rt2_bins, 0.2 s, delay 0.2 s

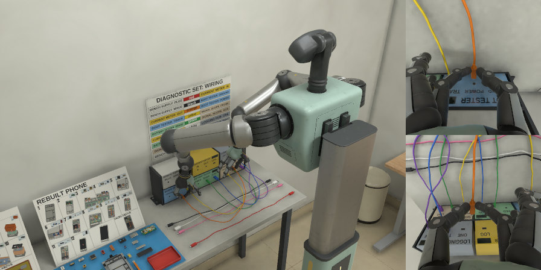R 481 27 164, 18 -1 -98, -1 100 -1, 7, tips 0 -15 144, 23 79 144, 0 10 146, -23 80 144. L 563 283 53, 21 -2 -98, 11 99 1, 7, tips 0 14 144, 23 -80 144, 0 -10 146, -23 -80 144. Base. Camera -779 1056 1299, 72 -48 -50, -57 -82 -3

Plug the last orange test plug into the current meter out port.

0 128 128 128 128 128 128 255 128 128 128 128 128 128 128 128 128 128 128 128 130 128 128 128 128 128 255 128 125 127 128 126 127 128 132 126 128 126 127 128 128 128
